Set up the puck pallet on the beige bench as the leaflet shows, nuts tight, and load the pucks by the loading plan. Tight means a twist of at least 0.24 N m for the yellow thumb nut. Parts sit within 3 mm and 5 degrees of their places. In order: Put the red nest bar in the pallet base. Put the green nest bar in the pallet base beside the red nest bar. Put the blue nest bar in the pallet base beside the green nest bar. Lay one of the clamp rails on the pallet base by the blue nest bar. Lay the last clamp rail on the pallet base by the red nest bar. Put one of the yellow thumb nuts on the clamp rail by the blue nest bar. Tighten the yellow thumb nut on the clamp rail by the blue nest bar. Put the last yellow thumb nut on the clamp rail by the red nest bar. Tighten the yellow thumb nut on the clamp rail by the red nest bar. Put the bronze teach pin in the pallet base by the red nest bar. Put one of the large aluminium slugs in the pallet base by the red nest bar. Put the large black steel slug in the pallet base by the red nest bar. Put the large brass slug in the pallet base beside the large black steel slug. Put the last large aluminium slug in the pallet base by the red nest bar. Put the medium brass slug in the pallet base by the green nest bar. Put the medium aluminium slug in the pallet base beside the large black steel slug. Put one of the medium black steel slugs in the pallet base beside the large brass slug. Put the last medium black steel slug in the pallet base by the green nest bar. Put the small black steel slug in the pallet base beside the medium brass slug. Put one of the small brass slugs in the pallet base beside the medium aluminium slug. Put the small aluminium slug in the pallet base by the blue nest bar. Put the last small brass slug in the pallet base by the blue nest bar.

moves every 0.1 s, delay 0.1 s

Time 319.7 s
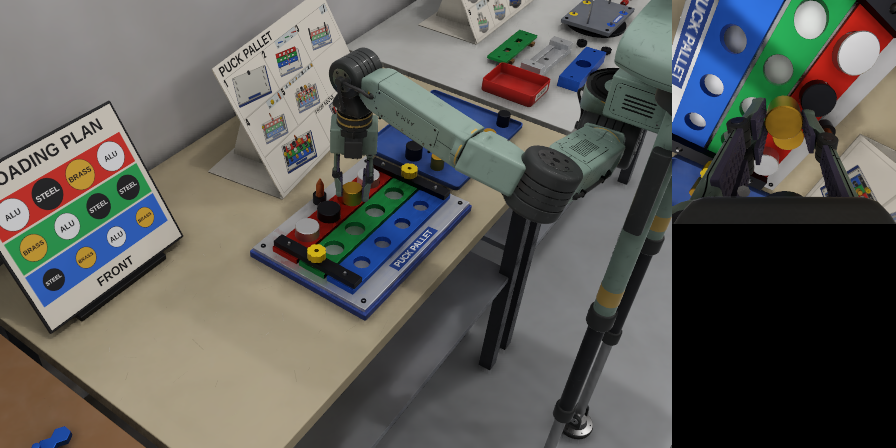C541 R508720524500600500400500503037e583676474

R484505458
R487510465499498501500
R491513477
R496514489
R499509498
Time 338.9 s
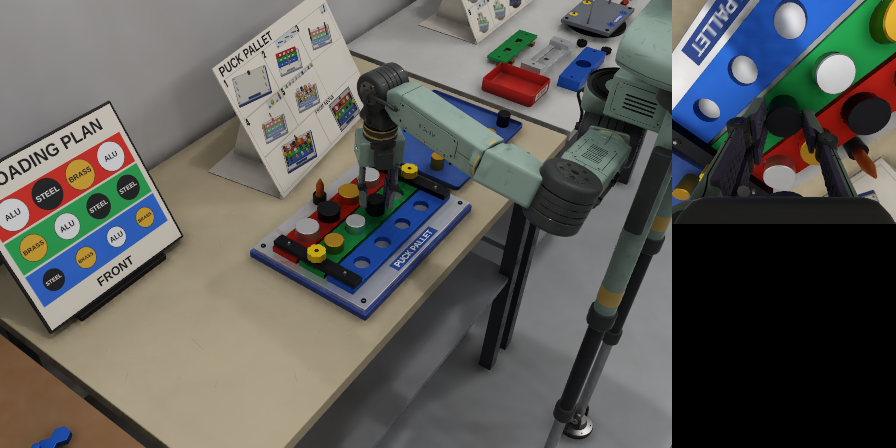C541 R522728533499600500402499483037e587678471

hold
hold
hold
R501498499
R501492499
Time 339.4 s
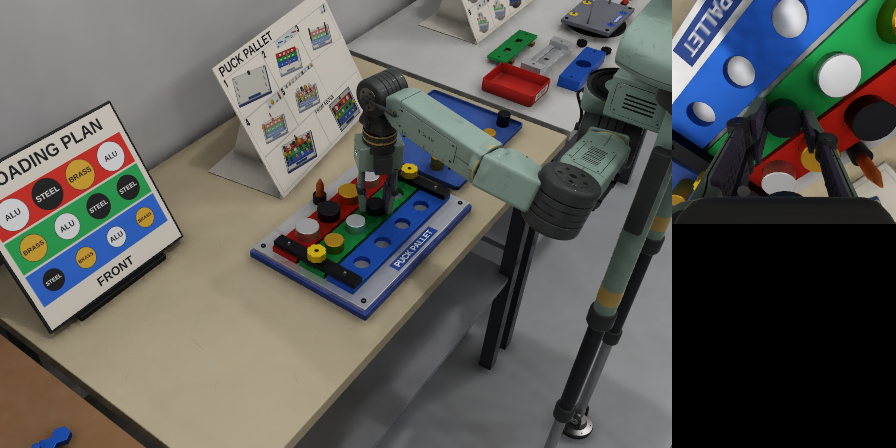C541 R522730532500600500402500482037e587678470

R501488499
R500487498
R500491498
R500496500
hold
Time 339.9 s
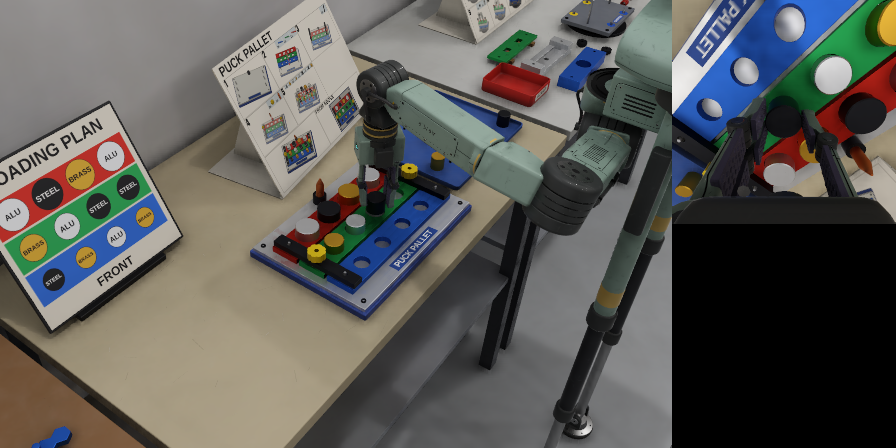C541 R522726532500600500402500482037e588676471

hold
R500505500
R500510500
R500512500
R500513500
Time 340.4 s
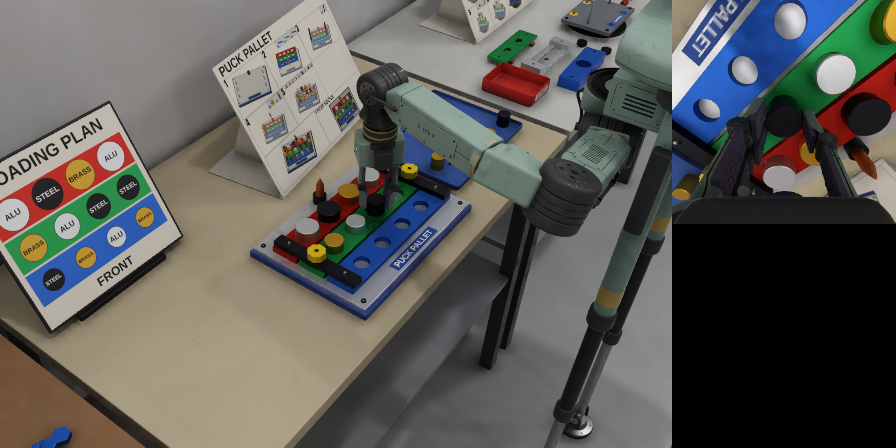C541 R522728532500600500402500482037e587677471

R500513498
hold
hold
R501503499
R501504499500500500511
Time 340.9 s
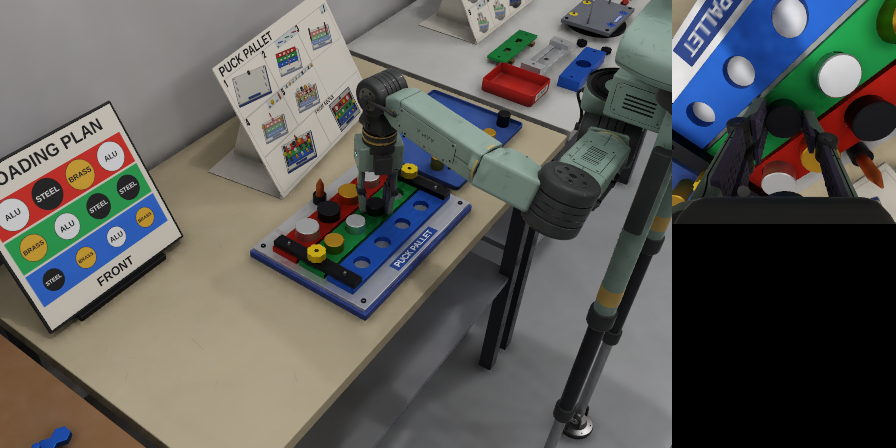C541 R522731532500600500402500482037e587678470

hold
hold
hold
R500498500
R500490500
